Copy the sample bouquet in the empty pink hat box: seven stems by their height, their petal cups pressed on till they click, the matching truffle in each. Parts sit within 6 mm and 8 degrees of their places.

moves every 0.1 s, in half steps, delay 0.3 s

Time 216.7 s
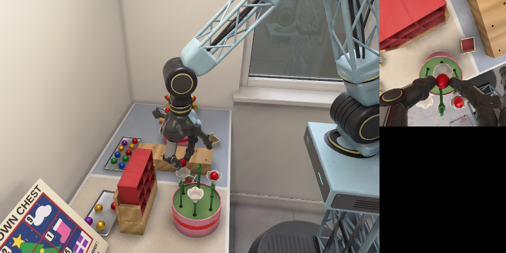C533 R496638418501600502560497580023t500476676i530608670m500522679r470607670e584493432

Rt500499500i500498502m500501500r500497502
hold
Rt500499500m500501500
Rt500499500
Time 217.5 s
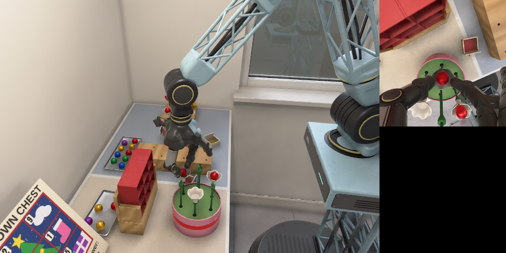C533 R496643418501600502560498580027t500474676i530609670m500524679r470608670e579495432

Ri500511492r500511492
Ri500507494r500507494
hold
Ri500503497r500502498
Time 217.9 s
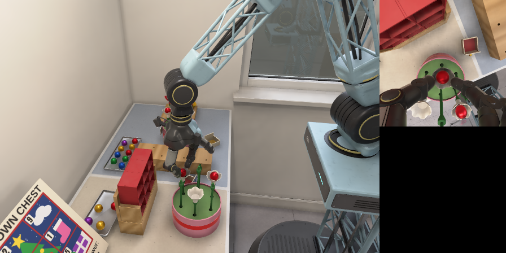C533 R496643418501600502560498580028t500474676i530619662m500525678r470619662e579495432

Rr500504496
R500496500t500497500i500505496m500502500
R502484502500500498500t500494500i500505496m500505500
R502474502502500496500t500491500i500503497m500508500r500503497
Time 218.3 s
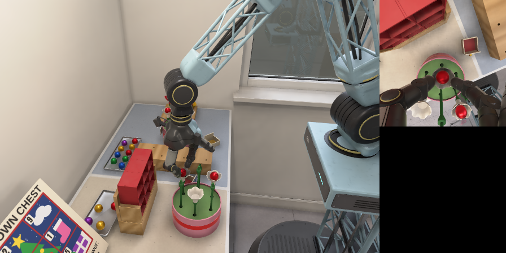C533 R496643418501600502560498580028t500474676i530621661m500525678r470621660e579495432

R500478502t500489500m500510500
Rm500508500
Ri500503497
Rr500503497
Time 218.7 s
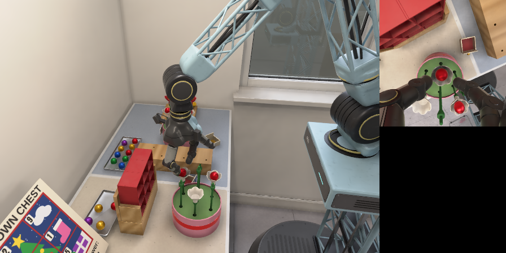C533 R497640419502600503560496580041t500467676i530623658m500531678r470621660e580495433

hold
hold
R500516500r500503497
R500532500500498502500
R500540502r500503497
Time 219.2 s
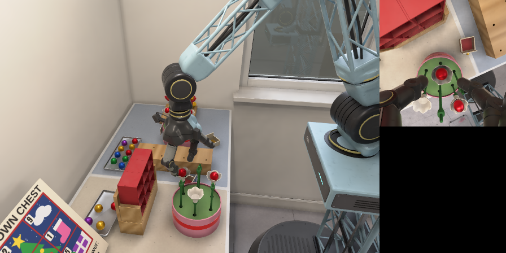C533 R497640419503600503560496580053t500461676i530622659m500537678r470620661e581494432

R502534502r500503497
R502522502r500503497
Rr500503497
R500500500r500505496
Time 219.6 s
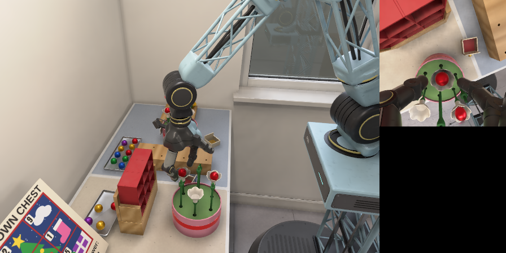C533 R497646419502600503559496580054t500460676i530622659m500537678r470618663e578496432

R500498500
Rt500501500i500502498m500498500r500508493
Rt500505500m500495500
Rm500495500r500504496
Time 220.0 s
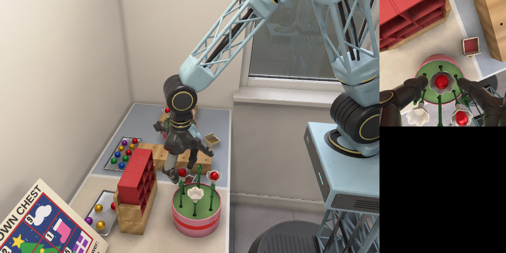C533 R497648419502600503559497580054t500460676i530622659m500537678r470618663e576497432

Rt500505500i500503497m500495500
Rt500505500m500496500
Rt500502500i500503498m500496499r500503498
Ri500500499m500495498r500500499
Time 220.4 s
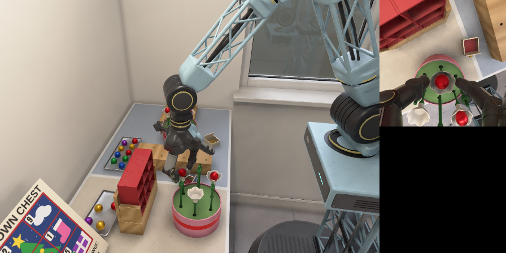C533 R497648419502600503559496580045t500465676i530621660m500533678r470621660e576497432

R502500498i500498502r500498502
R506500496t500502499i500493505m500496499r500494505
R506500496i500492506r500492506
R506500496i500498501m500498500r500498502
Rt500501500m500499500r500505496
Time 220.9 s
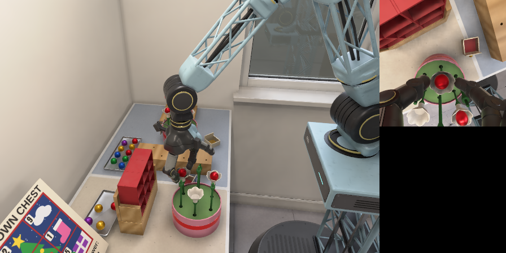C533 R497648418502600503559497580044t500464676i530621660m500532678r470621660e576497432

Rt500499501i500511492m500500499r500507495
Rm500501500r500507495
Rt500499500i500507495m500501500
Rt500499500i500505496m500501500
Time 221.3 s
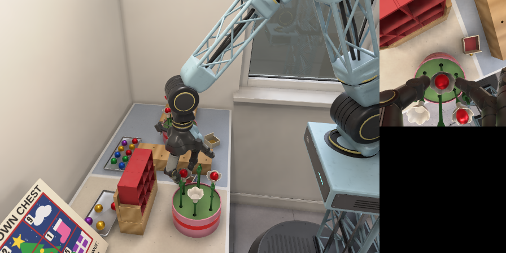C533 R498648418502600503559497580045t500464676i530612668m500533678r470616665e577496431

Rt500497500m500503500
hold
Ri500502498r500503497
Ri500503498r500504496
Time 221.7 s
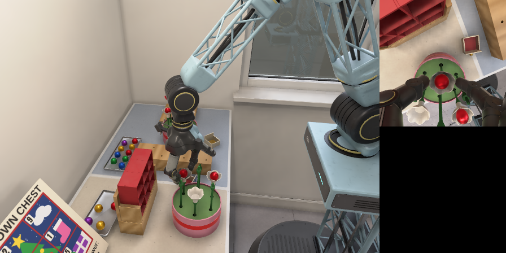C533 R498648418502600503559497580049t500462676i530621661m500534678r470620662e577497431

Ri500503497m500501500r500504496
hold
Rr500503497
Ri500501499
Rr500503497
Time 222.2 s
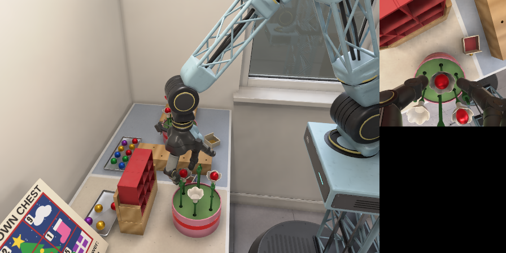C533 R498648418502600503559496580052t500461676i530623658m500536678r470619662e577497431

R500496500t500503499m500499500r500507494
R500474500t500506499m500495500
R500450500
R492434502t500505500m500495500
R478432504498496498500t500504500m500496500
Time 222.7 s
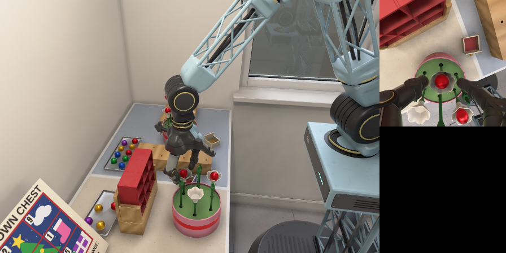C533 R498647418502600503559496580051t500462676i530624657m500536678r470620661e577496431

R444436505498490496500t500502500i500499501r500499500
R412444508496482494500i500501500m500499500r500500499
R386458510496478494500m500499500r500501499
R374470510496476492500t500503499i500496503m500496499r500501499e408552518
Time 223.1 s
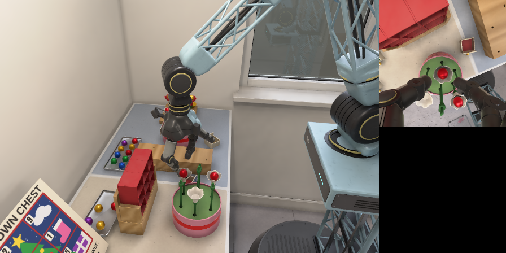C533 R495634418502600503558497581039t500468676i530624657m500530678r470624657e583493432

R370486508496474492500t500500501i500499500m500499500r500504496
R372502508496474494500t500502500i500499500m500497500r500502498
R386522502496472494500t500500501i500505495m500501501r500505496e398580490
R400538500496470492500i500505496e402586484
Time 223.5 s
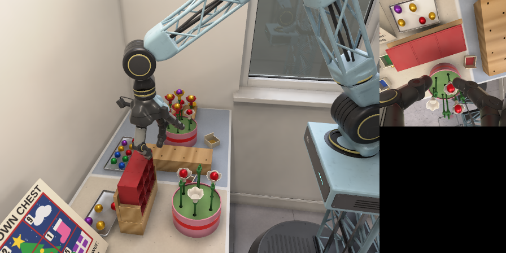C533 R471625420507600501544496590035t500469675i530621660m500528677r470620661e570500435

R412554494496468492500e406592490
R426574495496464490500i500505496r500504496e412598480
R442588493496458488500i500504497r500503497e418602475
R456604487498452486500e424606479
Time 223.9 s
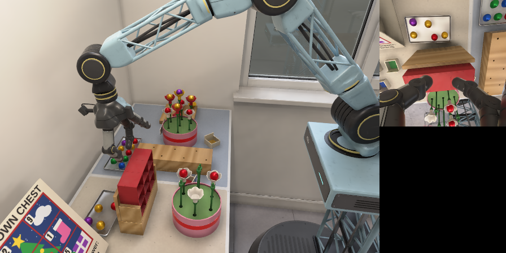C533 R449629420513599501524496597036t500469676i530620661m500528678r470622659e549517434

R468618485500446484500r500504496
R482622488502444484500
R490620486504444484500
R498596490504458488500
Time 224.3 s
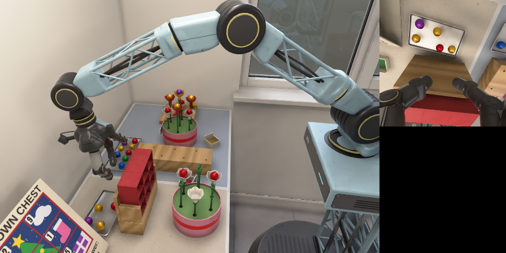C533 R438648419523597505492497600036t500469676i530624658m500528678r470622659e531538431

R500570492502474492500
R500538498502488498500
hold
R502502500
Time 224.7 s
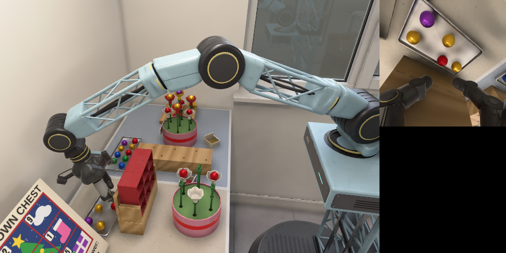C533 R436670417530594516459498591036t500469676i530624658m500528678r470622659e521559426

R502498500
R500500500500498500500
R486492504496484506500
R468478511492464514500
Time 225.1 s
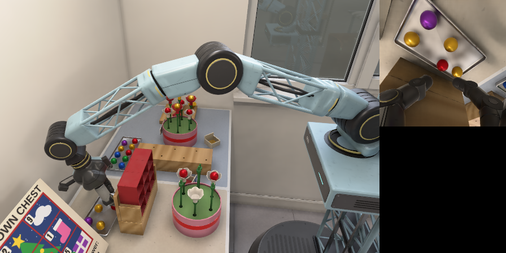C533 R436673417530594517456497590036t500469676i530624658m500528678r470622659e519563424

R458462517484442522500
R460456517476424526500
R468450513470418525500e538414583
R478448512468420521500e536430599
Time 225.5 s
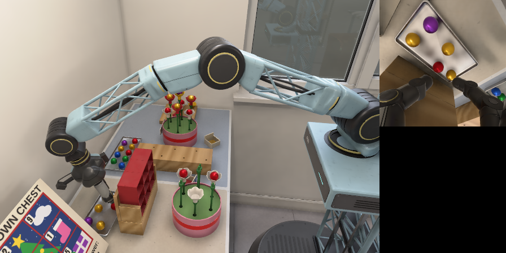C533 R431671418521596518441498580036t500469676i530624658m500528678r470622659e520560425

R488452510468424515500e530454605
R498458504466426509500
R504462502464428505500
R512472500464428499500
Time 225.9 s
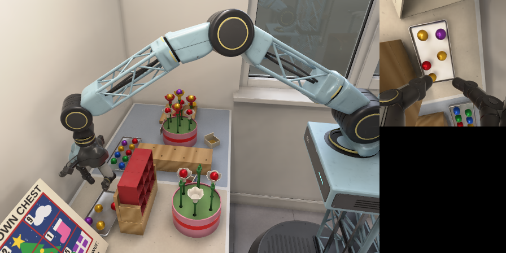C533 R425661420499600503406498535036t500469676i530624658m500528678r470622659e527545440

R520484498464428495500
R526502494462424489500
R530518495464420483500
R532548493468426481500
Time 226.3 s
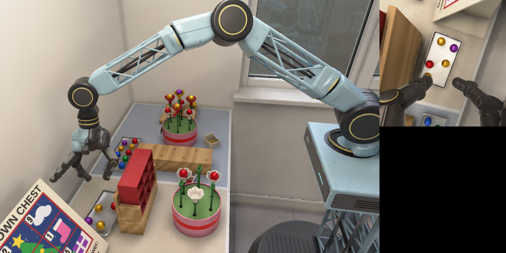C533 R426654420502598479402498483036t500469676i530624658m500528678r470622659e530543460

R532580491474440482500
R526590494484462486500
R516580498
R508550498
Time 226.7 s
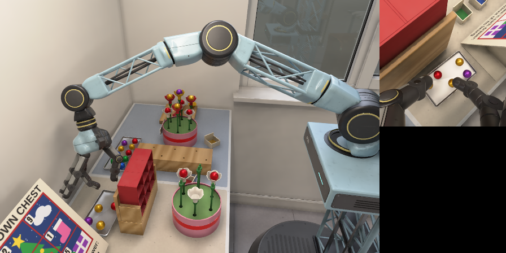C533 R433660418526590465424497435036t500469676i530624658m500528678r470622659e524561470

hold
R500504500
hold
hold
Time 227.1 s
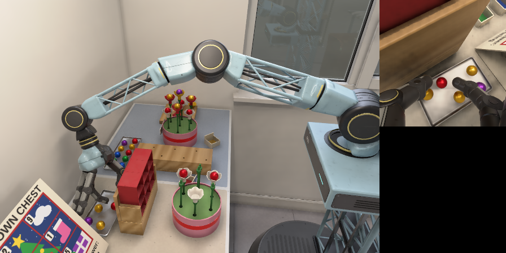C533 R436674418535587464432497427036t500469676i530624658m500528678r470622659e518575469

R500514500
R498530502
R498540502500500498500
R500540500
R502536498e496526504
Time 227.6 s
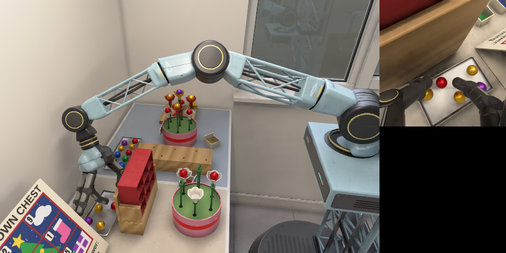C533 R436674418535587464432497427036t500469676i530624658m500528678r470622659e518576469

R500528500
R500518502
hold
Rt500499500
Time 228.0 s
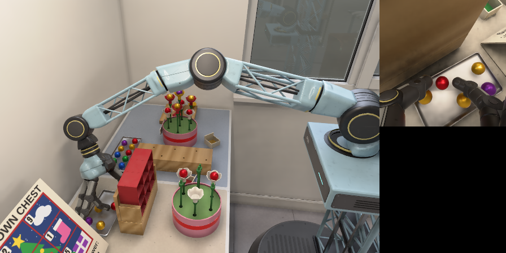C533 R436683418536586464432498427036t500469676i530624658m500528678r470622659e517582468

hold
Rt500498500
R500504500
R500506500t500500501m500498500r500502498
Rt500504501m500495500
Rt500508501m500495500
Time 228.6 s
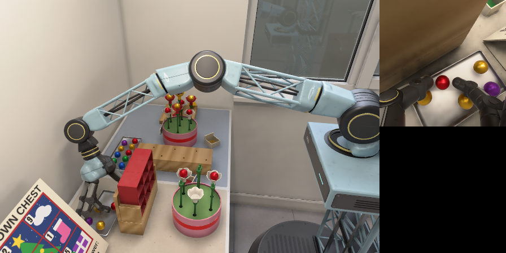C533 R436685418536587465432498427034t500471675i530624658m500528678r470622659e516584468

R502504498t500504501m500495500r500503497
Rt500505500m500495500
Rt500501500m500496499r500503497
Rt500503499i500497502m500493498r500500499
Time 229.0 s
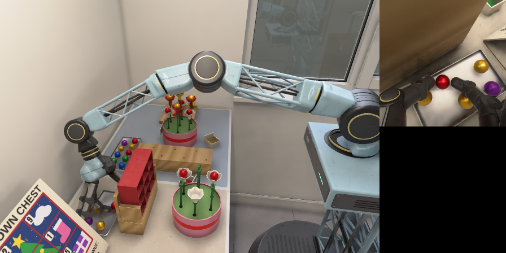C533 R435685418536587465432498427027t500475676i530624658m500524678r470621660e516584468

Ri500494505r500498502
R502498498t500504499i500494505m500492498r500497502
R502478498i500497502r500498501
R500450500
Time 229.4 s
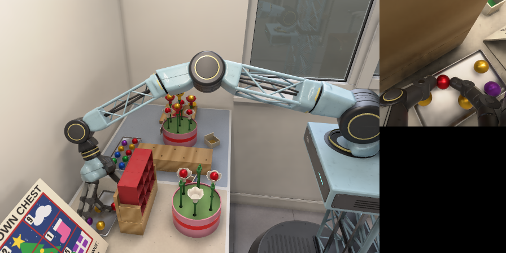C533 R436685418536587465432498427023t500477676i530620661m500523678r470618663e516584468

R498414502502502502500i500501499m500493498r500501499
R498392502502504502500
R494376502502506502500
R490372502502508502500
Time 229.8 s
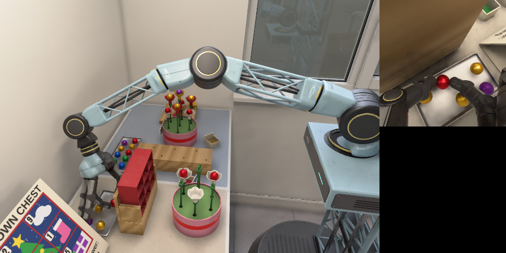C533 R436678418535587465432498427022t500477676i530611668m500522678r470610669e517581468

R494372498504510502500
R506372490504510502500e534428507
R532382481504512504500e546412521
R555398473504512504500i500503498e562398525
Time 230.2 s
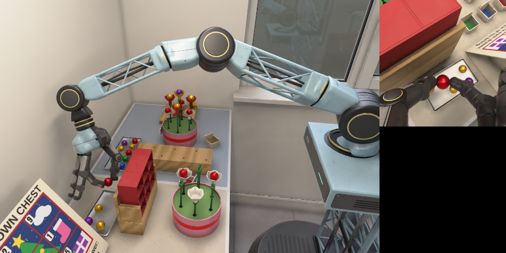C533 R434653418531588465428498431022t500477676i530610669m500522678r470609669e521566468

R579420465504512504500
R591442462504512504500
R605460464506512502500
R615470462504512502500
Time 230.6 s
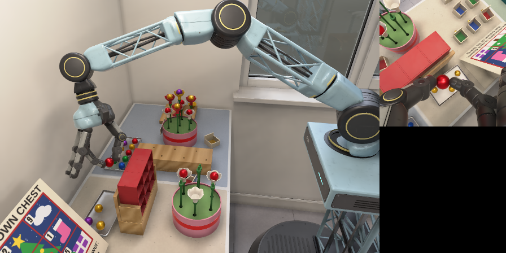C533 R442630414525590465422497437022t500477676i530611668m500522678r470609669e531547471

R623482462504512502500
R627488464504512502500e594412498
R627494466504510502500
R627500470504508502500
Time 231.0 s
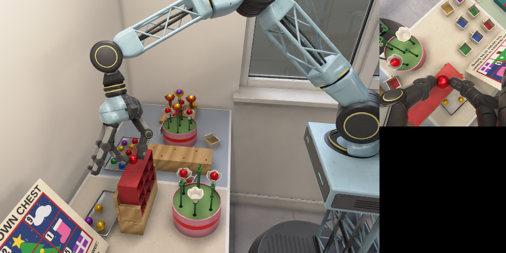C533 R464622405519592467417497444022t500477676i530613667m500522678r470609669e549524473

R623510472502508500500
R614518476502506500500
R584528486
R548536493
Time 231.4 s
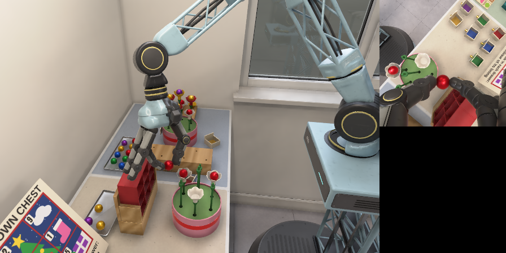C533 R490621399514594469413497451022t500477676i530613667m500522678r470609669e569506470

R518530498
hold
hold
R500500500
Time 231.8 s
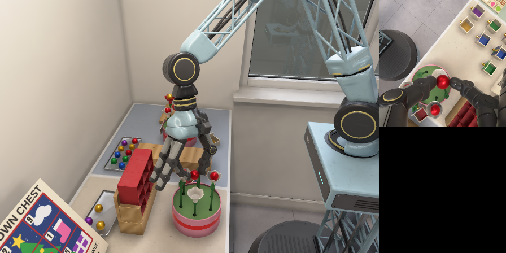C533 R506628396514594469412497452022t500477676i530613667m500522678r470609669e580498467

hold
hold
R502522504
R504546506t500504499i500502499m500495499r500505496
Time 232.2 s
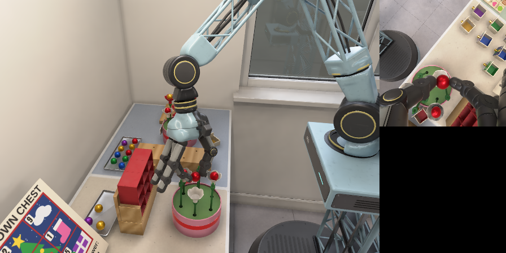C533 R506629396514594469412497452022t500477676i530613667m500522678r470609669e579499467

R504558506t500503499i500503498m500496499r500506495e468524515
R502554502i500503497r500507494
R500544502i500504497r500508494
R500532500t500502499i500502498m500497499r500505496
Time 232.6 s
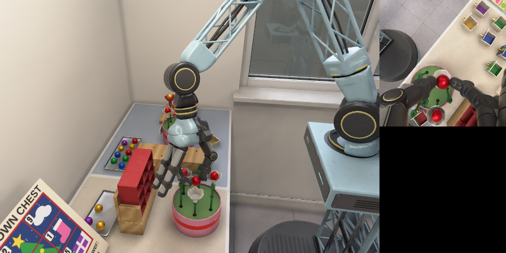C533 R507635397514594469412498452023t500477676i530614666m500522679r470609669e577501468

R502518500t500501500i500499501m500499500r500501499
Rt500499500m500501500r500498501
hold
Rt500499500m500501500
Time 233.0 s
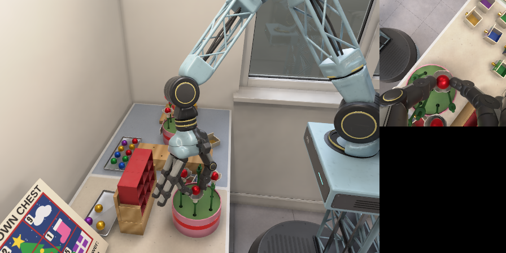C533 R507643397514594469412498452023t500476676i530617664m500523679r470611668e571505470

Rt500499500i500499501
Rt500498500m500502500
Ri500503498r500509494
Ri500506495m500500499
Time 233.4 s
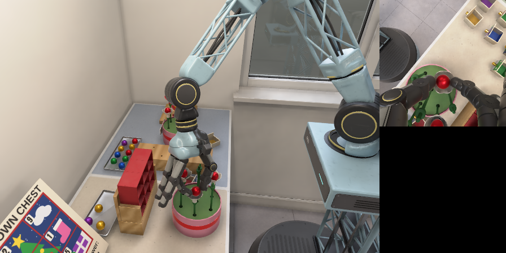C533 R507644397514594469412497452026t500475676i530615665m500524679r470604673e570505470

Ri500506495r500515489
Ri500507494r500510493
hold
Ri500504497r500506495
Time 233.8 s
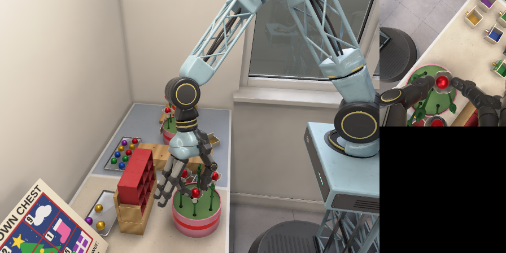C533 R507644397514594469412497452028t500473676i530618663m500525679r470610669e570505470

Rr500507494
Rr500506495
R500494500t500499500m500501500
R500472500t500495500i500502498m500505500
